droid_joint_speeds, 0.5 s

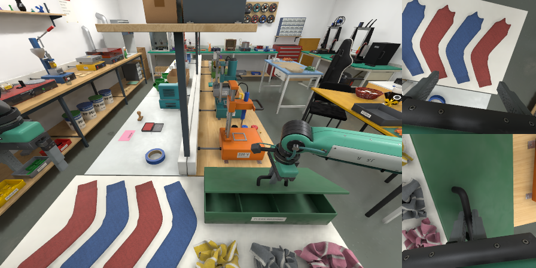R joints 97 59 -98 123 -94 83 -24, 500 -259 195, 12 0 -99, 99 -2 12, 12. L joints 144 79 -123 121 109 -103 41, 419 420 351, 0 0 -100, 0 100 0, 110. Torso joints 693. Base. Head 0 36. Camera 142 0 650, 81 0 -58, 0 -100 0

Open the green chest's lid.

[0.07, -0.04, -0.01, -0.11, 0.11, 0.03, -0.07, 0.92, 0.00, 0.00, 0.00, 0.00, 0.00, 0.00, 0.00, 0.00, 0.001, 0.000, 0.000, 0.000, 0.00, 0.00]
